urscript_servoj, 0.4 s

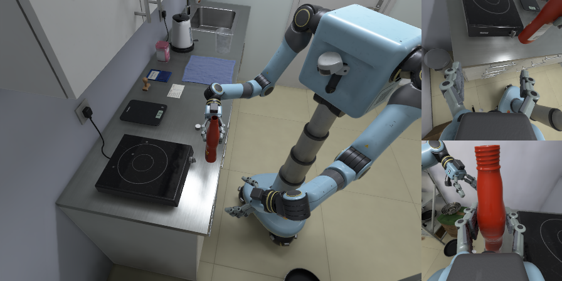R joints 15 9 95 74 -61 -61, 575 -114 229, 57 80 -20, 82 -58 1, 47. L joints 37 3 68 50 -87 -50, 619 97 166, 24 -73 -64, -85 -48 23, 104. Torso joints 626. Camera 948 358 916, -40 -52 -76, -82 57 5
servoj([0.2556, 0.1626, 1.6553, 1.2915, -1.0695, -1.0654]) # right
rq_move(139) # right
servoj([0.6426, 0.0479, 1.1883, 0.8664, -1.5178, -0.8767]) # left
rq_move(0) # left
set_torso([0.626])

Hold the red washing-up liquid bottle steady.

servoj([0.4933, 0.0855, 1.2969, 1.3820, -1.3515, -1.3032]) # right
rq_move(162) # right
servoj([0.6580, 0.0370, 1.0848, 1.0717, -1.4965, -1.1695]) # left
